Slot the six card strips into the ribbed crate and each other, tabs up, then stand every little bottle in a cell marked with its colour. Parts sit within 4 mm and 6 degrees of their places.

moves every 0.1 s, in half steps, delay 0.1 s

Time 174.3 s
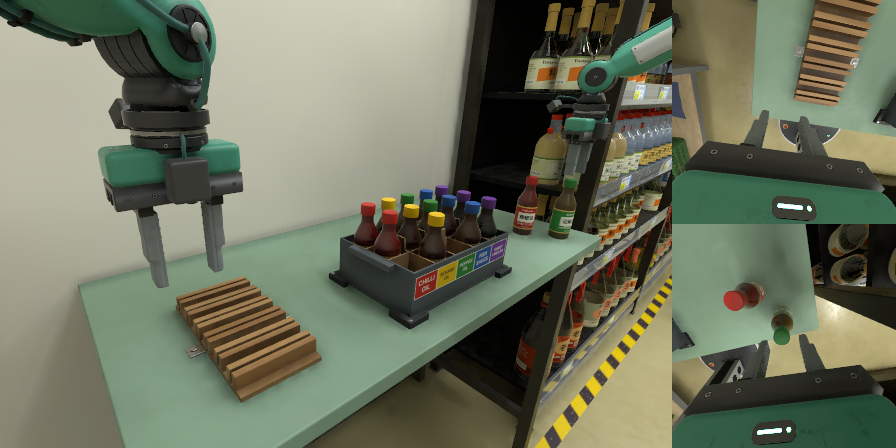C520 R648546471500600499583500556044e703439417 L461544335500600500579500562044e424445262

hold
R497520497
R494540495
R494544495
R499532498
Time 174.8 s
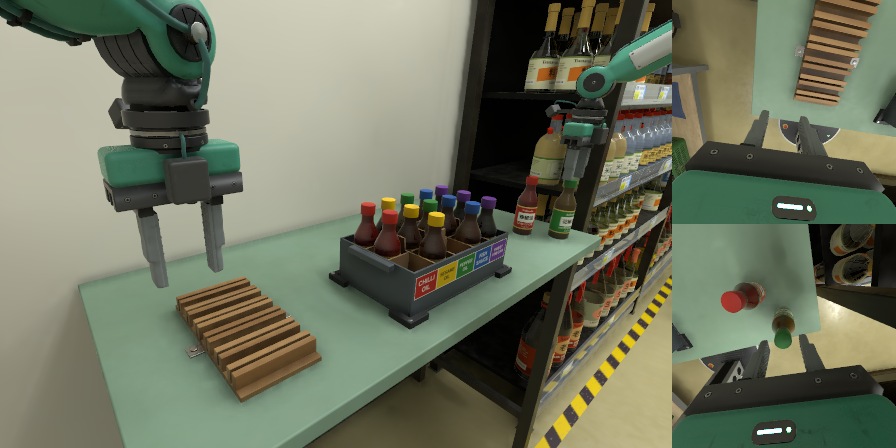C520 R647550470500600499583500556044e702440419 L461544335500600500579500562044e424445262

R499516498
hold
hold
R501498498500500500473
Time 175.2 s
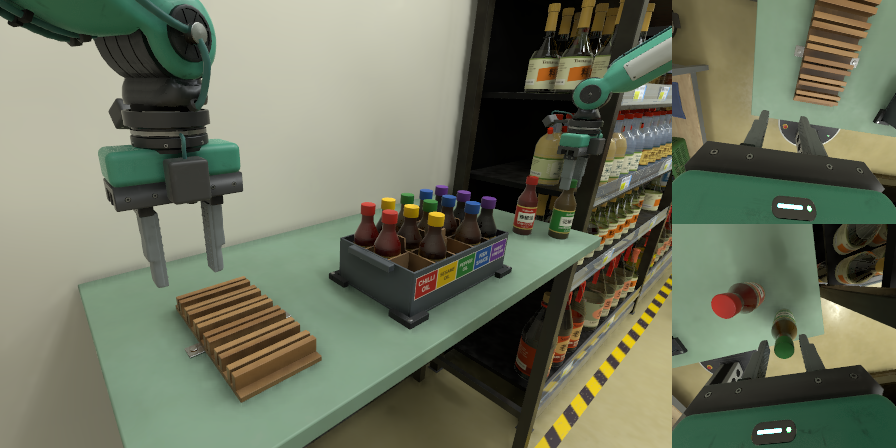C520 R647555470500600499583500556044e700442420 L461544335500600500579500562044e424445262

hold
hold
hold
hold
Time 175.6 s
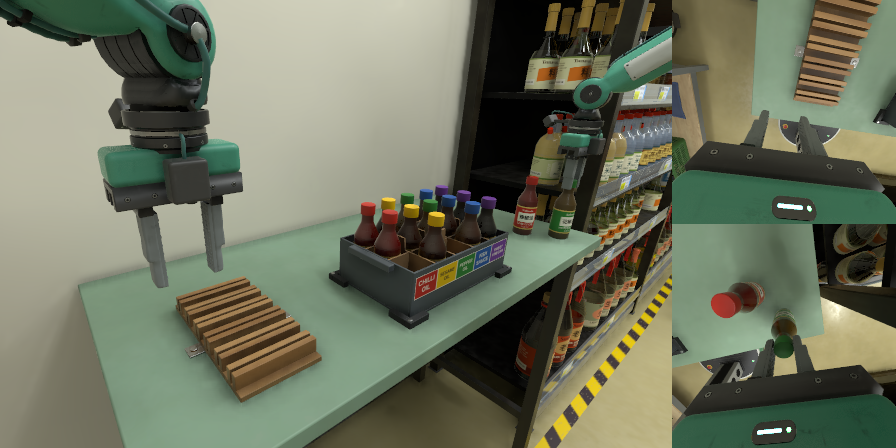C520 R647555470500600499583500556026e700442420 L460544335500600500579500562044e424445262

hold
R486478490
R468456476
R444440461
R427436447
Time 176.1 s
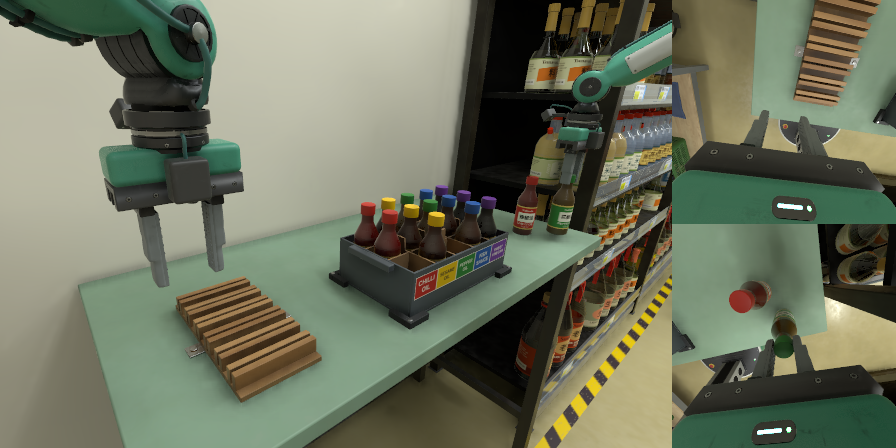C520 R643549467501600499583500556026e701441420 L461544335500600500579500562044e424445262

R417436441
R417438441e490496514
R416442442
R416442442
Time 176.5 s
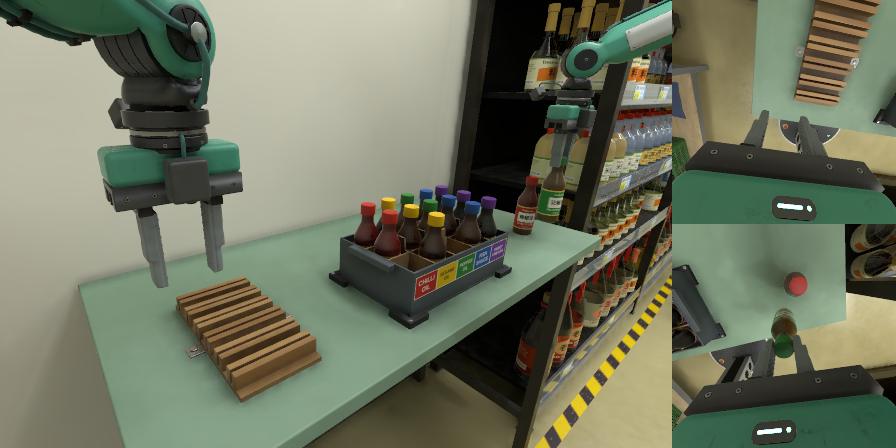C520 R626537456501600499583500556026e701440420 L460544335500600500579500562044e424445262

R419444439
R419442439
R417442441
R417442441
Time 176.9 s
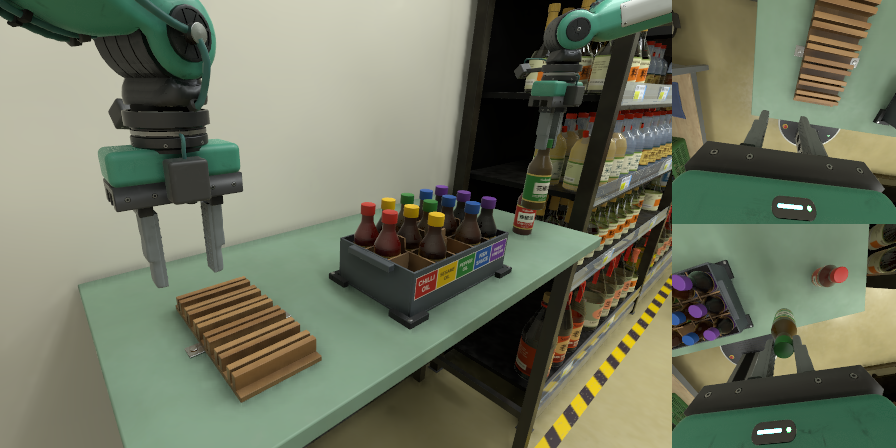C520 R609526444501600499583500556026e696441425 L460544335500600500579500562044e424445262

R417442441e447510547
R417442441
R415448440
R414456436
